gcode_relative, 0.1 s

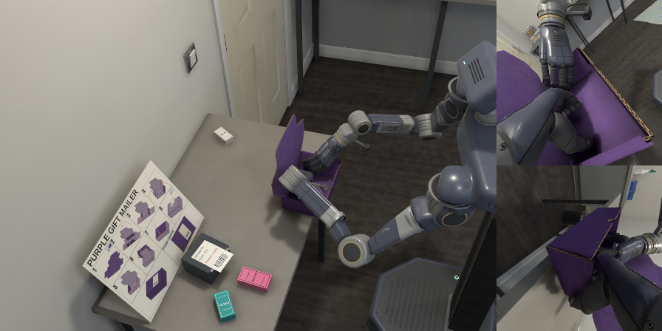R 552 -98 907, 76 -14 -63, 2 98 -20, 38, tips 16 23 124, 21 82 125, 4 71 126, -12 69 122, -27 73 109. L 540 44 888, 5 1 -100, -1 100 1, 61, tips 15 -9 125, 21 -85 125, 4 -85 125, -12 -84 121, -28 -87 109. Base. Camera 172 1191 2377, 30 -60 -74, -93 -35 -9

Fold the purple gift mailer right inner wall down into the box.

T1 G91 G1 X0.0 Y-1.0 Z1.0 A0.6 B0.0 C0.0 S34.5
T1 M100 (thumb) 0.4 1.2 0.0
T1 M100 (ring) 0.0 -1.6 0.0
T1 M100 (little) 0.0 -1.4 0.0
T2 G91 G1 X0.0 Y0.0 Z0.0 A0.0 B0.0 C0.0 S67.0
